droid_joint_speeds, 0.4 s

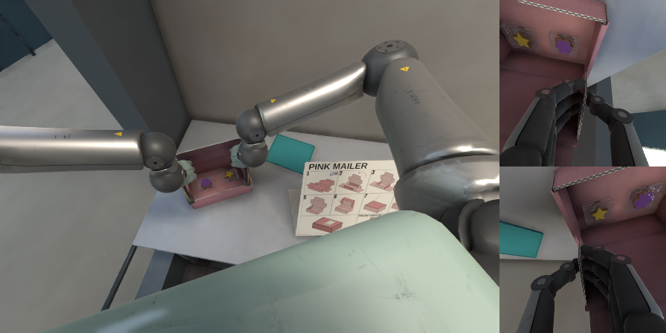R joints 91 30 -112 120 -70 -45 95, 533 -118 160, 57 0 -82, 11 99 7, 0, tips 0 -9 144, 23 5 145, 0 6 146, -23 7 147. L joints 92 24 -113 119 -73 -43 103, 525 99 158, 56 2 -83, -13 99 -6, 0, tips 0 8 145, 23 -5 146, 0 -7 146, -23 -8 147. Torso joints 798. Base. Head -17 56. Camera 122 -21 732, 53 -16 -83, -30 -96 0

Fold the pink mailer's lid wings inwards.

[-0.10, 0.08, -0.53, 0.17, 0.93, -0.82, -0.57, 1.00, 0.000, 0.000, 0.000, 0.000, 0.000, 0.000, 0.000, 0.000, 0.000, 0.000, 0.000, 0.000, -0.21, -0.03, -0.34, 0.13, 0.28, -0.86, -0.02, 1.00, 0.000, 0.000, 0.000, 0.000, 0.000, 0.000, 0.000, 0.000, 0.000, 0.000, 0.000, 0.000, 0.002, 0.000, 0.000, 0.000, 0.00, 0.00]
